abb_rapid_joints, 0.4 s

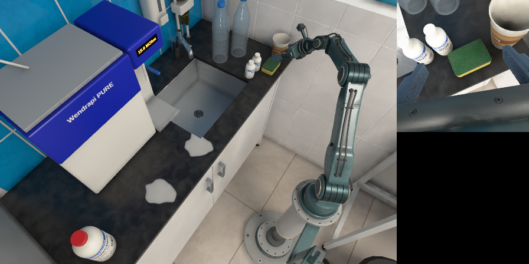R joints 63 45 72 -37 24 158, 440 -525 1035, 70 -18 -69, -24 -97 0, 110. Camera 148 461 1905, 35 -39 -85, -80 -60 -6
MoveAbsJ [63.2,45.4,71.6,-36.6,23.7,158.0], vmax, fine, tool0;
g_MoveTo 110.0;

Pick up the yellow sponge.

MoveAbsJ [62.0,49.6,69.1,-35.3,22.0,157.3], vmax, fine, tool0;
